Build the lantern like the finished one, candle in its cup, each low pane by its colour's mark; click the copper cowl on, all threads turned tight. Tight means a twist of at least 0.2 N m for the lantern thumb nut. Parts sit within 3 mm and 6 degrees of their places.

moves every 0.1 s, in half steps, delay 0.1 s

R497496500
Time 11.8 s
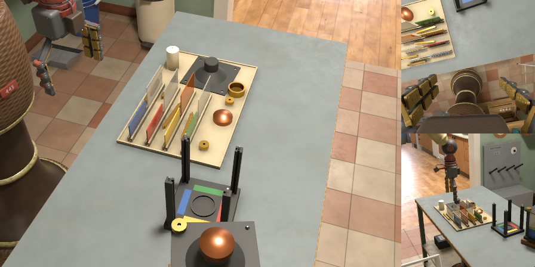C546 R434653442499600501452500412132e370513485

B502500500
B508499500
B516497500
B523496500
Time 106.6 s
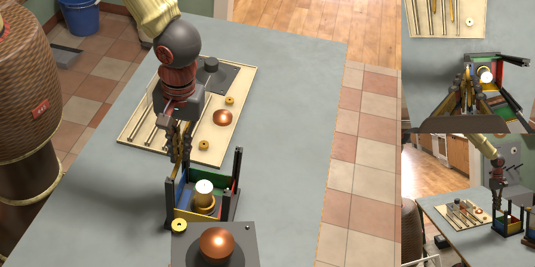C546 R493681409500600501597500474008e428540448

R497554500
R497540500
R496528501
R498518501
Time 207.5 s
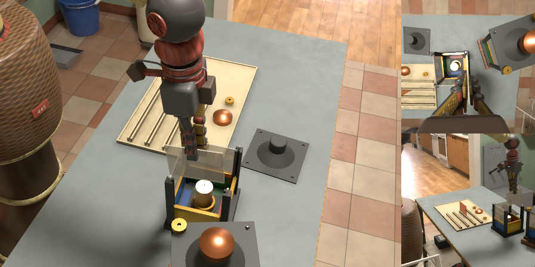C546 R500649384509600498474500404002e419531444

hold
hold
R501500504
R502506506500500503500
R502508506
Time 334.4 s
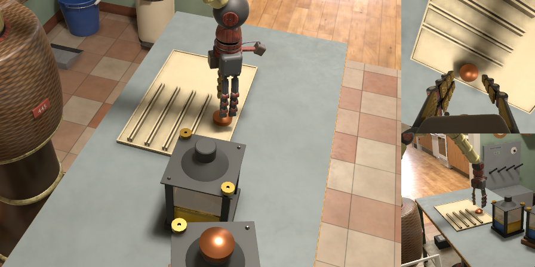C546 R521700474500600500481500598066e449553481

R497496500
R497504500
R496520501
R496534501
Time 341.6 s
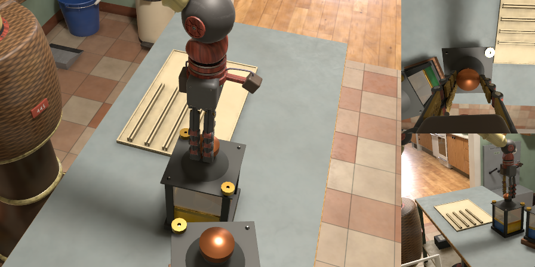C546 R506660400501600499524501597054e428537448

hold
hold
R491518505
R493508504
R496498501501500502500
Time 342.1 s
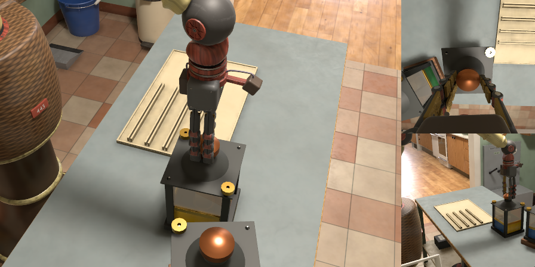C546 R506660399501600499524500597053e428538448

R496490501
R497488500
hold
hold
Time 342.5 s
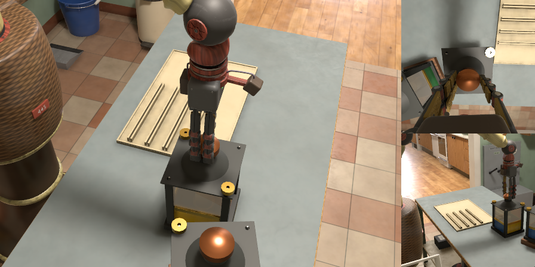C546 R506660399500600500525500597053e428537448

R497488500500500500513
hold
hold
hold
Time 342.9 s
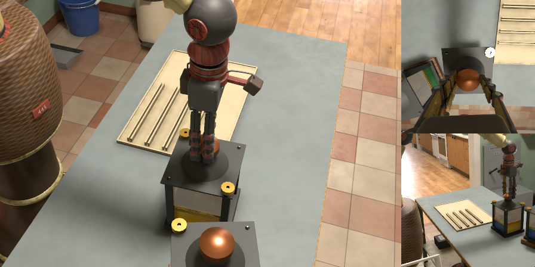C546 R506659399500600499525501597058e427536448

hold
hold
hold
hold
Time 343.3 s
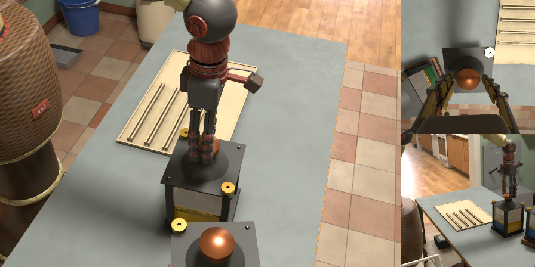C546 R506659399500600500525500597067e428537448

hold
hold
hold
R496480501
R497464500
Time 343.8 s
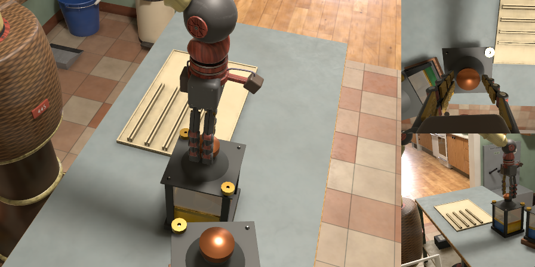C546 R506658399500600500525500597067e427536448

R497460500
R496466501
R494458502
R491444505500500500540
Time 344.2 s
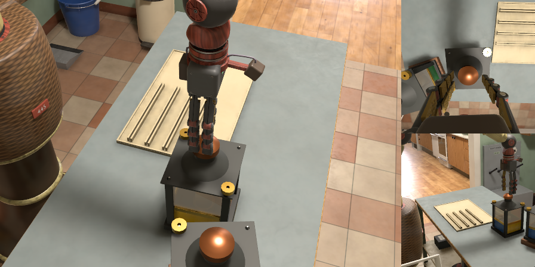C546 R506650400500600500525500597067e425533450

R475426514500500500540
R457416526502500499540
R436422539502500499540
R421438546501500502540
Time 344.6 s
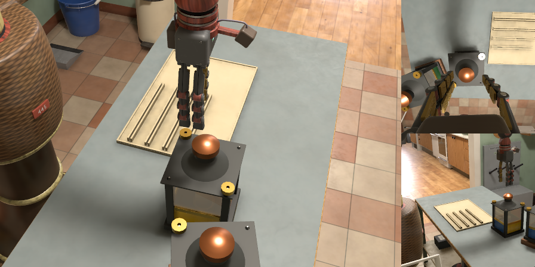C546 R498634405501600500525500597075e414522456

R418452549501500502540
R426464545501500502540
R439484536501500502540
R452504527501500502532
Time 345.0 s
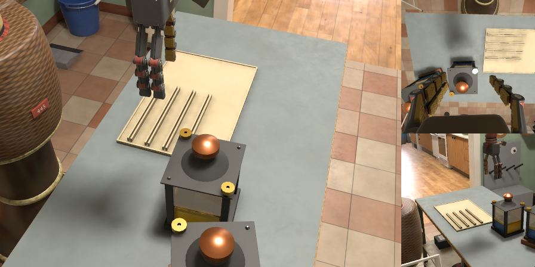C546 R482627415501600499525500597107e400513465

R472522516
R487526506
R496518501
R497504500
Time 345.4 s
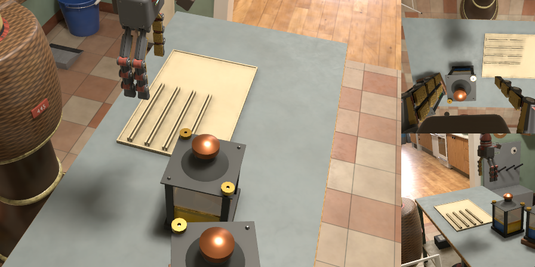C546 R479632417501600500525500597128e399513466

hold
hold
hold
hold
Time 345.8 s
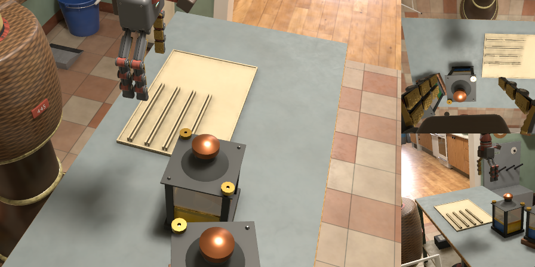C546 R478632417501600500525500597132e398513466

hold
Re515500493
hold
hold
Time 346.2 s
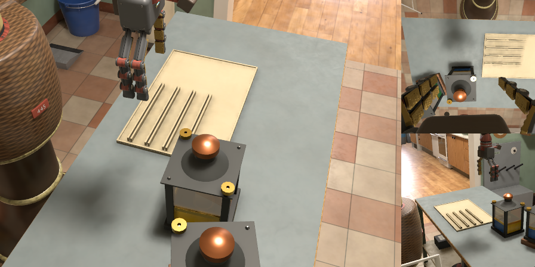C546 R478632417500600500525500597132e399512466

hold
hold
hold
hold
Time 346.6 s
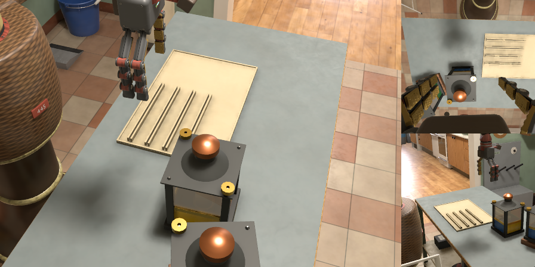C546 R478632417500600500525500597132e399512466

hold
hold
hold
hold
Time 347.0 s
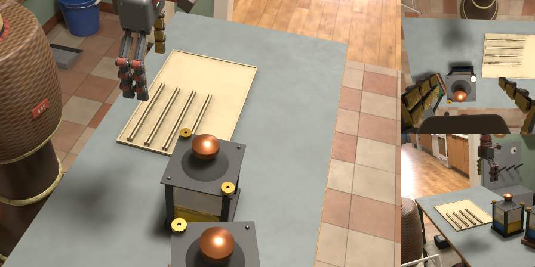C546 R478632417500600500525500597132e399512466

done
